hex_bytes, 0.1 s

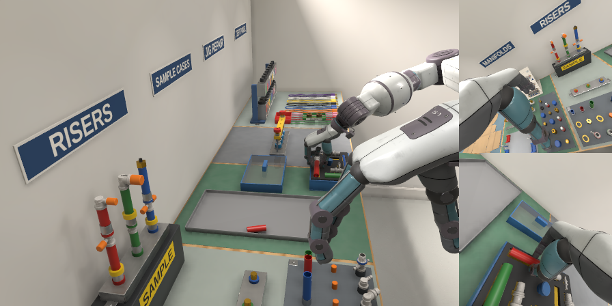R 302 642 1267, 3 99 13, -94 -2 33, 6, tips 21 38 153, 24 74 155, 9 55 84. L 163 269 331, 0 100 0, 100 0 -7, 119, tips 22 14 152, 30 -130 154, 6 -130 154. Base. Camera 714, -2 41 91, 100 6 0

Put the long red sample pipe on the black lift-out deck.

80C7FE7F8800800800FFF800800800800800800800800800800800800800800800000800800800800800800800800800800800800
